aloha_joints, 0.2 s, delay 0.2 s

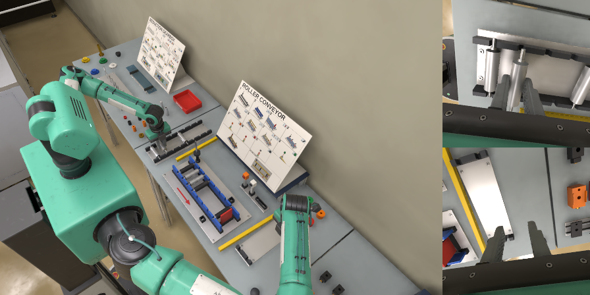R joints 82 68 -92 111 84 -83 -132, 517 -377 179, -1 -1 -100, -8 -100 1, 36. L joints 60 72 -91 120 66 -70 142, 421 360 49, 0 0 -100, 100 -2 0, 21. Torso joints 768. Base. Camera 79 -618 1217, 37 52 -77, 80 -60 -1
[1.047, 1.253, -1.585, 2.099, 1.152, -1.218, 2.473, 0.19, 1.431, 1.186, -1.610, 1.936, 1.462, -1.446, -2.301, 0.33, 0.768, 0.000, 0.000, 0.000]

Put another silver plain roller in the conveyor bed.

[1.126, 1.094, -1.546, 2.197, 1.184, -1.391, 2.370, 0.00, 1.430, 1.185, -1.610, 1.934, 1.461, -1.444, -2.302, 0.33, 0.769, 0.000, 0.000, 0.000]
